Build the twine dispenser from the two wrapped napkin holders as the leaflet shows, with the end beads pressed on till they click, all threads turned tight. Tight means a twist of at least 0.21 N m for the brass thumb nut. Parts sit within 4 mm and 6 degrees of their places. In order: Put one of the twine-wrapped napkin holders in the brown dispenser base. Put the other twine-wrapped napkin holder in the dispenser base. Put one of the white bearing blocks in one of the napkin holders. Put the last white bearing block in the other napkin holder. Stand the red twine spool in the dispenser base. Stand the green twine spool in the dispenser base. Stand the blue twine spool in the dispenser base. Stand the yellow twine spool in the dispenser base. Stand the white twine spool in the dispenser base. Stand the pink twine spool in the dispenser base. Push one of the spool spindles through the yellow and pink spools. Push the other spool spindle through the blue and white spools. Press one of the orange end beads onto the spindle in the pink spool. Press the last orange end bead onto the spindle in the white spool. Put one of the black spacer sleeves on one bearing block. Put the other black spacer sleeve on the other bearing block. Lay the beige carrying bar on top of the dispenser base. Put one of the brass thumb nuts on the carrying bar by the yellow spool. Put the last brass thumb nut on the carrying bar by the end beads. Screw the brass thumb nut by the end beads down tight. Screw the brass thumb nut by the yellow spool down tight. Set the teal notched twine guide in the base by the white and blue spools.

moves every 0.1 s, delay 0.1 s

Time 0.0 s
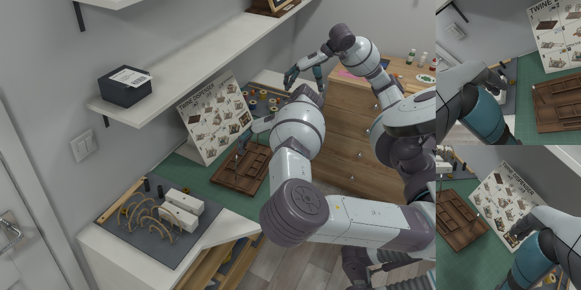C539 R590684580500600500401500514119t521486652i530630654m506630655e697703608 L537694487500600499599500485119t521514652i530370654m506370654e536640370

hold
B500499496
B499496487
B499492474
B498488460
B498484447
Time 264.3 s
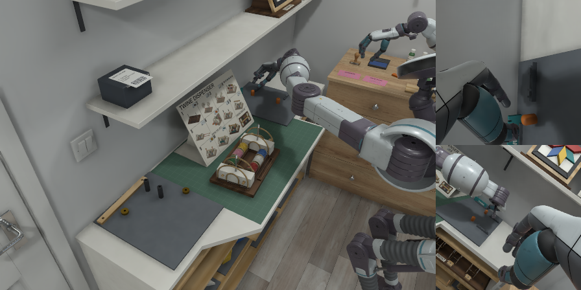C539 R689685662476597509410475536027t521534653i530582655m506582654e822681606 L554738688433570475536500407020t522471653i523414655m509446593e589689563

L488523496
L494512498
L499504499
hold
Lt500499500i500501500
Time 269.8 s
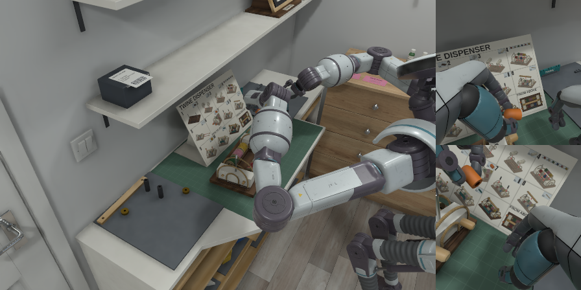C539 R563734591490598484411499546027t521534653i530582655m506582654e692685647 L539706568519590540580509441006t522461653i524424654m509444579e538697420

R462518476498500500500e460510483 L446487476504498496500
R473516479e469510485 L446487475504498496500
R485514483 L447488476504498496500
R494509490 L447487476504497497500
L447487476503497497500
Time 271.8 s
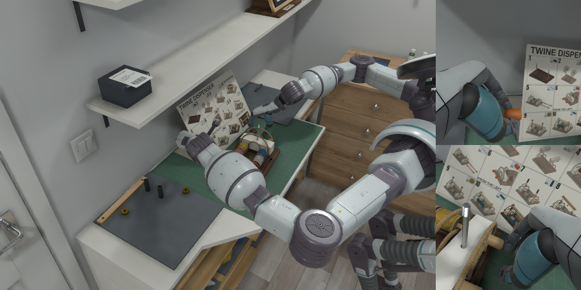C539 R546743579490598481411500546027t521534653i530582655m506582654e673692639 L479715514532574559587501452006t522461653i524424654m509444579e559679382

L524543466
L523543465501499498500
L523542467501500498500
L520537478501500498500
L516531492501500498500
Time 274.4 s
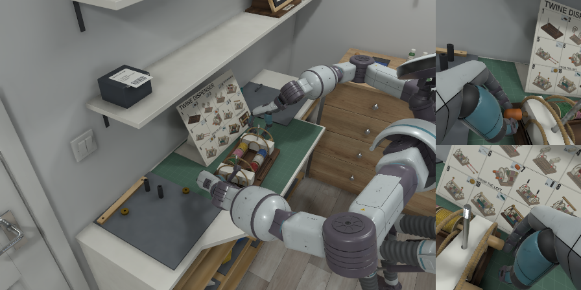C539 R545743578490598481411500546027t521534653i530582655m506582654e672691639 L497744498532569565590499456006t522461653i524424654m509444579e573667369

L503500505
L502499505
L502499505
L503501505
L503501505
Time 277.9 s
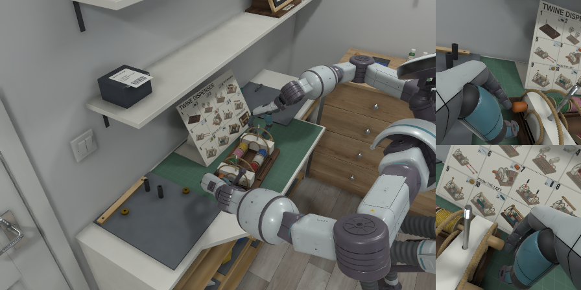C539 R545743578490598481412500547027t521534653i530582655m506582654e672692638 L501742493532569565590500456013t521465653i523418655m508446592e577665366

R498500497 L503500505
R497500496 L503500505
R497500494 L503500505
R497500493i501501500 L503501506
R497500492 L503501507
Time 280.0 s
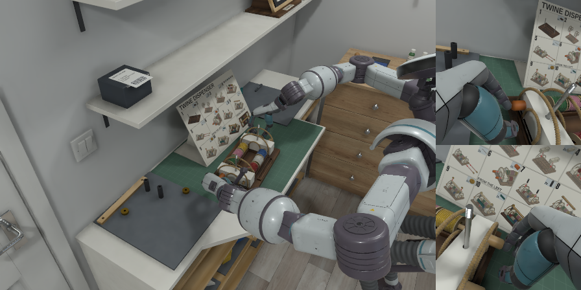C539 R546743578490598481412500547028t521534653i532583655m506582654e672692638 L502743493532569565590499456012t521465653i523420655m509446593e578664366

Ri499499499 Li500499500
Ri499499500
Ri499499500
Ri499499500
hold
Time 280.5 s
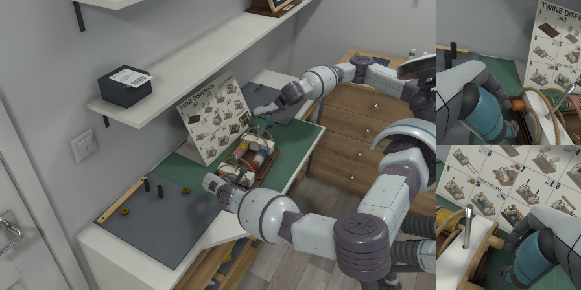C539 R546743578490598481412500547028t521534653i531582654m506582654e672692639 L502743493533569565590499456012t521465653i523419655m509446593e577664366

Ri499500500 L499498498
L496493492
L494490488
L495492491
hold
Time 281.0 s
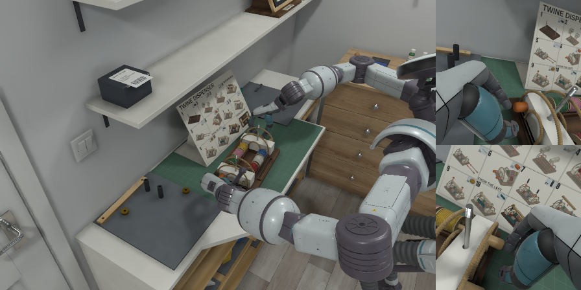C539 R546743578490598481412500547027t521534653i530582654m506582654e672692639 L501740491533569565590499456012t521465653i523419655m509446593e579664365

hold
hold
hold
Le501505498
Le502508497
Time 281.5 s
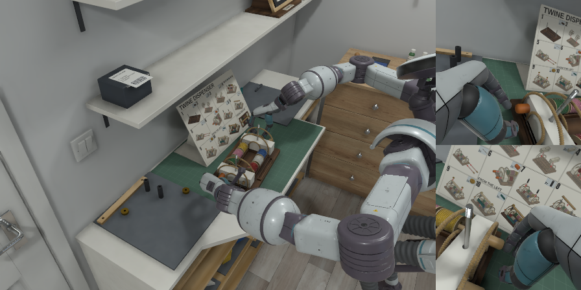C539 R546743578490598481412500547027t521534653i530582654m506582654e672692639 L500740490533569565590499456012t521465653i523419655m509446593e579664365

Re500496500 Le502511497
Le503511496
Le503511496
Le503512496
L500500500e503512496
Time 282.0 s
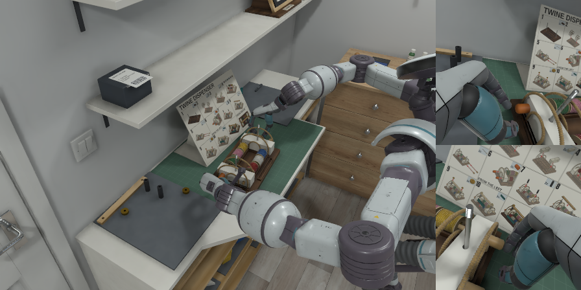C539 R546743578490598481412500547027t521534653i530582654m506582654e672691639 L500740490533569565590499456012t521465653i523419655m509446593e580668363

Le503512496
Le502513497
Le503511497
Le503512497
L501501499e503512497
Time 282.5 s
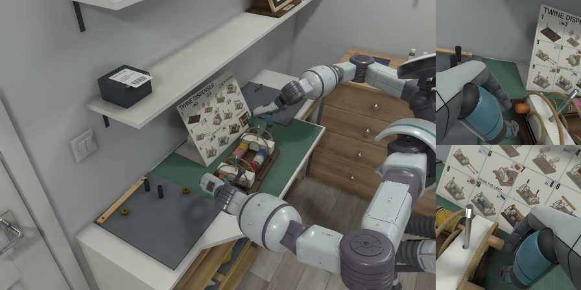C539 R546743578490598481412500547027t521534653i530582654m506582654e672691639 L500739490533569565590499456012t521465653i523419655m509446593e581675362

Le503513497
Le502513498
Le501513499
L499500500e503514498
Le503513498
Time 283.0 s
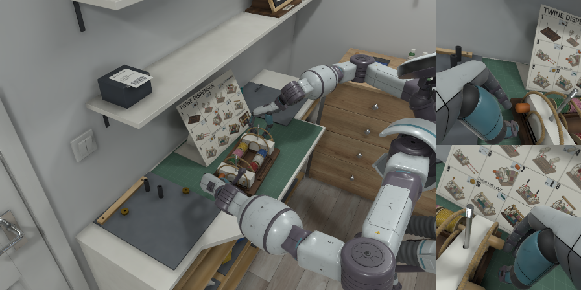C539 R546743578490598481412500547027t521534653i530582654m506582654e672690638 L500739490533569565590499456012t521465653i523419655m509446593e583681361

hold
hold
hold
hold
hold
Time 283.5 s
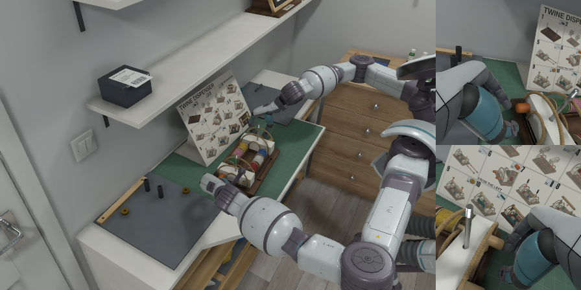C539 R546743578490598481412500547027t521534653i530582654m506582654e672691639 L500740490533569565590499456012t521465653i523419655m509446593e583684360

R507493508500499500500 L506479508500505505500t500503500i499497500
R516485516501497501500 L512456515499511511500t500505500i499495500
R532476521502492502500e540487519 L516441520499514515500
R544474520504488503500e550486521 L516441520498514515500
R550473521504485504500e561486522 L516443520499514514500
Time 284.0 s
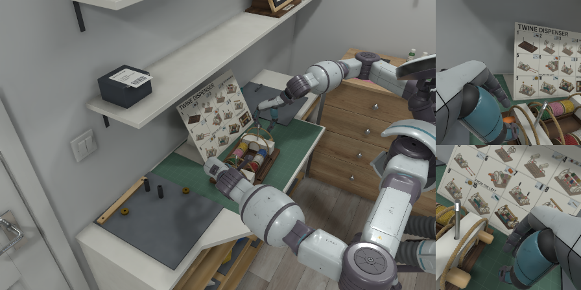C539 R554737584490598483409498540027t521534653i530582654m506582654e680689643 L504723496531574560582512444019t521470653i522414655m509446593e583684360

R551475520504484504500e564488519 L515444520499514514500
R551475520504484504500e566488516 L515446521499514514500
R551475520504484504500e564489511 L515447523499514514500
R551474521504485504500e566489508 L515452525499514514500
R551473521504485503500 L516457529499515514500
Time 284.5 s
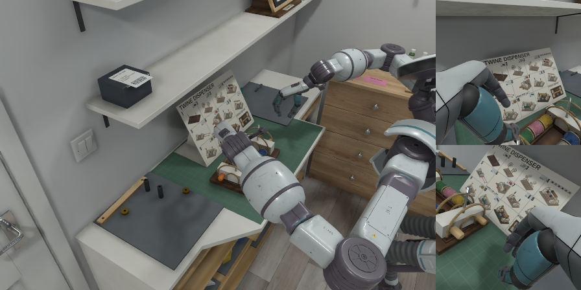C539 R579724594485598488402487514027t521534653i530582654m506582654e711683651 L512696506524583551561528426020t521470653i522414655m509446593e577684365

R551474520504484503500 L517465533499515514500
R551474520504484503500 L517471537499514514500
R551475521504484503500 L518478541499514515500
R551474521504484504500e562496491 L519483544499514515500
R551475521504484504500 L519490548499514514500
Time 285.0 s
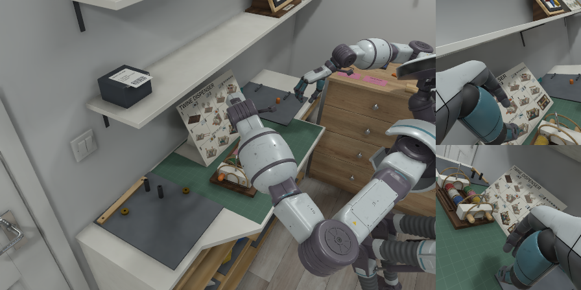C539 R605711604481598492403480487027t521534653i530582654m506582654e743680651 L520681523514589544532539413020t521470653i522414655m509446593e564681376

R548475519503485503500 L519496551498514514500
R531485512502490501500 L520501554499514514500
R512494506e509501497 L520504556499513515500e472490542
Re500498500 L519507557499513515500e473489545
L519506557499514515500e474489548
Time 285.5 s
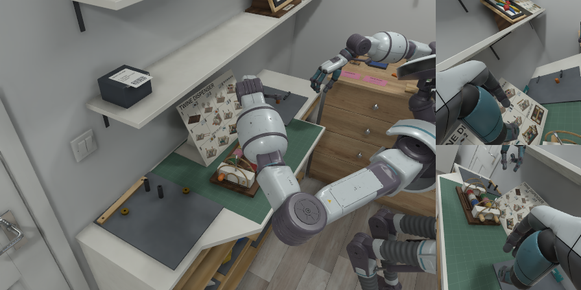C539 R620703610478597493408477470027t521534653i530582654m506582654e763680647 L530680549501592540500540408020t521470653i522414655m509446593e549678396

L521507557499514514500e475491551
L522505557499514514500e477492553
L522506557499514515500e480491555
L520506557499514515500e483490557
L520506557500513515500
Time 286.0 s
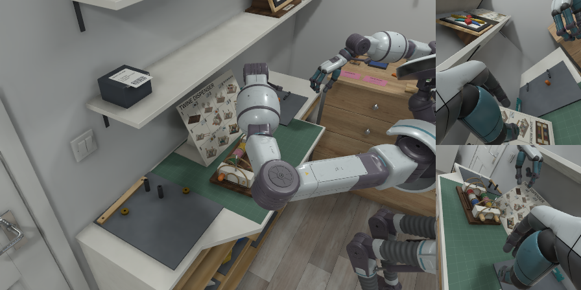C539 R620703610479597493407478470027t521534653i530582654m506582654e763679647 L539684578487591539468534411020t521470653i522414655m509446593e537673422

L521506557500513514500
L522507556499514515500
L521509555499514515500e494493558
L521513553499514515500e498492557
L522516550499513515500e500496552
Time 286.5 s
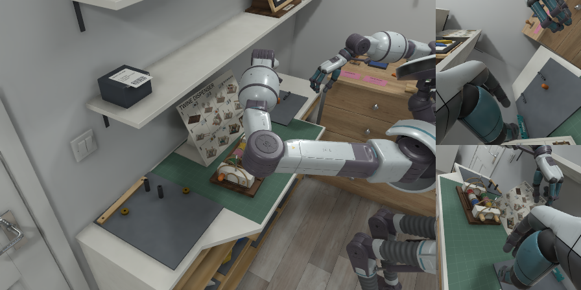C539 R620703610479597493407478470027t521534653i530582654m506582654e763679647 L549687606475587542441520422020t521470653i522414655m509446593e531669452

L523519547500512513500e502499551
L524524544500510511500e503503546
Re501501500 L523528541500507508500e505503544
L524531539500504505500
L525533537500503503500
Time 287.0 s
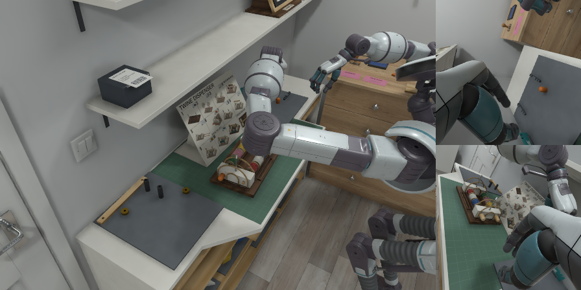C539 R620703610479597493407477470027t521534653i530582654m506582654e763680647 L560699629467582546425506434020t521470653i522414655m509446593e532669478

L527540533500503503500
L526542532501503503500e507513532
L527545530501502503500e508512531
L527545529500502503500
L528545529500502503500
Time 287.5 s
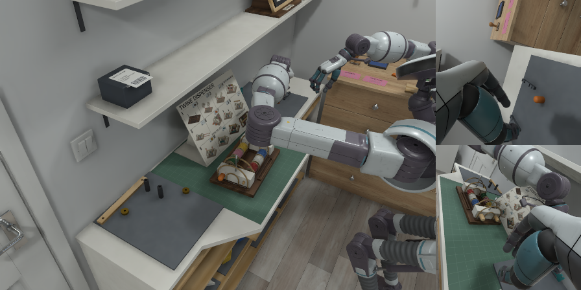C539 R620703610479597493407478470027t521534653i530582654m506582654e763679647 L574719646465581548422502438020t521470653i522414655m509446593e536674496

L527546530500503503500
L525543528501503502500e513518531
L516528518e509511520
L506511506
hold
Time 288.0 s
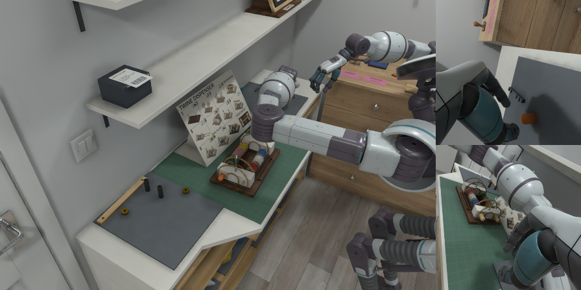C539 R620703610479597493407477470027t521534653i530582654m506582654e763679647 L585737658464579549419499441020t521470653i522414655m509446593e542683512

L500499498500500500500
hold
hold
hold
L496515504
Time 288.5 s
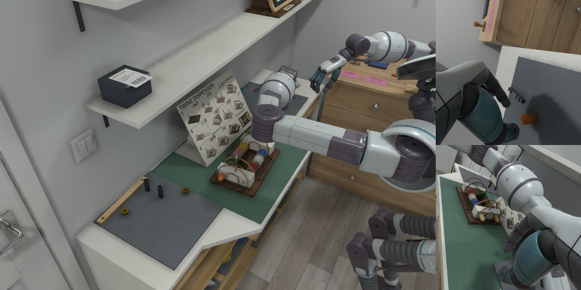C539 R620703610479597493407477470027t521534653i530582654m506582654e763679647 L585737658464579549419499441020t521470653i522414655m509446593e542683512

L493529509
L492534510
L494523508
L497511504
hold
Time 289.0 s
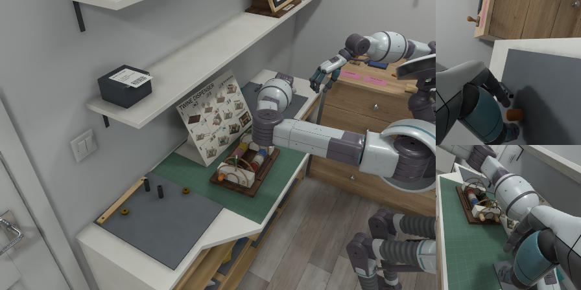C539 R620703610479597493407477470027t521534653i530582654m506582654e763679647 L582748661464579549419499441020t521470653i522414655m509446593e543689515

hold
Lt500498500i500502500
Lt501494500i501505500
Lt500491500i501508500
Lt500489500i501510500
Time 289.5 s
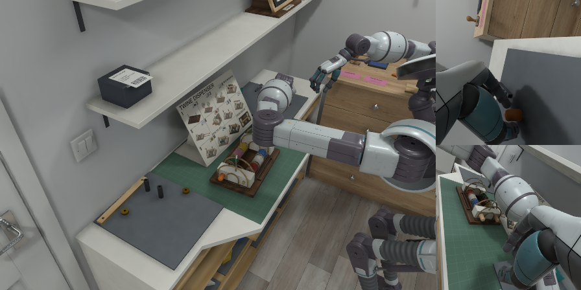C539 R620703610479597493407477470027t521534653i530582654m506582654e763679647 L582748661464579549419499441014t522466653i523417655m509446593e544690515

Lt500499500i500502500m500500499
Lt501496498i501505498m500500497
Lt501492497i502509497m500501496
Lt501490497i502510497m500500496
Lm500500496
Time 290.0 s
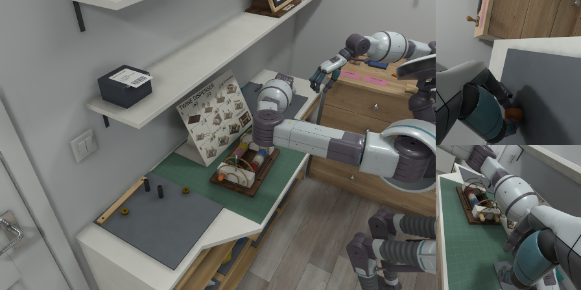C539 R620703610479597493407477470027t521534653i530582654m506582654e763679647 L582748661464579549419499441006t522461652i524423654m509446590e544690515

Lm500500496
Lm500500496
Lm500500496
hold
Lm500500496
